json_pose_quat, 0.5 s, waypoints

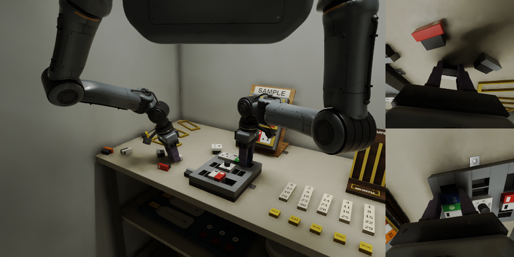R 299 -119 55, 1 0 -100, -87 50 0, 44. L 375 167 19, 16 -22 -96, 79 61 0, 35. Base. Camera -560 -12 500, 93 10 -35, 10 -99 -1
{"right": {"position": [0.299, -0.119, 0.055], "rotation": [0.004, -0.502, 0.865, 0.000], "gripper": 0.044}, "left": {"position": [0.375, 0.167, 0.019], "rotation": [0.121, 0.435, 0.890, -0.062], "gripper": 0.035}, "base": [0.000, 0.000, 0.000]}

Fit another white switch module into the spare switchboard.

{"right": {"position": [0.299, -0.119, 0.057], "rotation": [0.002, -0.502, 0.865, -0.004], "gripper": 0.055}, "left": {"gripper": 0.000}}
